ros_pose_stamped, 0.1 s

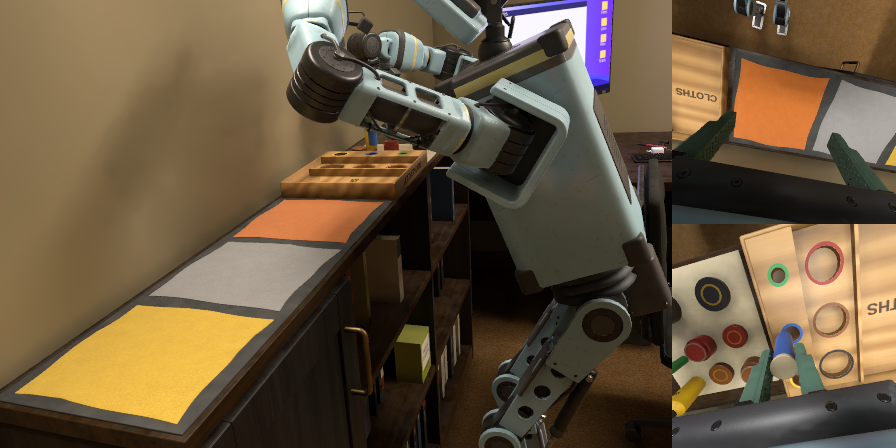R 460 -256 118, -1 0 -100, 0 100 0, 26. L 385 198 259, 0 0 -100, 0 100 0, 110. Base. Camera -106 1345 429, 38 -86 -33, -92 -37 -10
right_pose: {position: {x: 0.4603, y: -0.2556, z: 0.1176}, orientation: {x: 0.001, y: -1.000, z: 0.002, w: 0.006}}
right_gripper: {position: 0.0261}
left_pose: {position: {x: 0.3845, y: 0.1978, z: 0.2589}, orientation: {x: -0.001, y: -1.000, z: -0.002, w: 0.000}}
left_gripper: {position: 0.1100}
base: {forward: 0.0000, left: 0.0000, turn_left: 0.000}

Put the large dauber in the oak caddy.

right_pose: {position: {x: 0.4635, y: -0.2445, z: 0.1056}, orientation: {x: 0.001, y: -1.000, z: -0.001, w: 0.005}}
right_gripper: {position: 0.0233}
left_pose: {position: {x: 0.3844, y: 0.1975, z: 0.2591}, orientation: {x: -0.001, y: -1.000, z: -0.002, w: 0.000}}
base: {forward: 0.0000, left: 0.0001, turn_left: 0.000}
